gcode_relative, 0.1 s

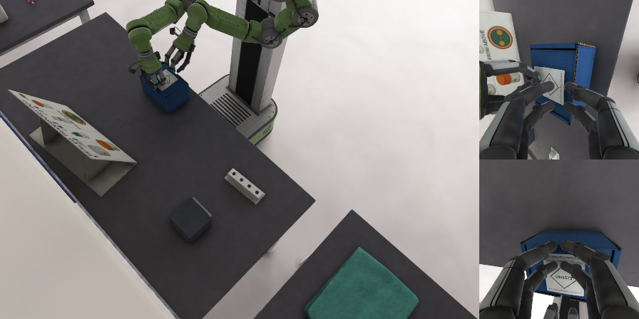R 545 9 126, 0 21 -98, 2 -98 -21, 5, tips 19 -10 146, 18 11 147, -18 9 146, -18 -10 147. L 441 0 146, 61 3 -79, -79 -2 -61, 15, tips 18 16 146, 18 -15 147, -18 -15 146, -18 15 146. Base. Camera 1060 875 1372, -38 -27 -89, -71 70 9

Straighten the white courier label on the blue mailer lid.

T1 G91 G1 X0.0 Y0.0 Z0.0 A0.0 B0.0 C0.0 S13.0
T2 G91 G1 X0.0 Y0.0 Z0.0 A0.0 B0.0 C0.0 S15.2
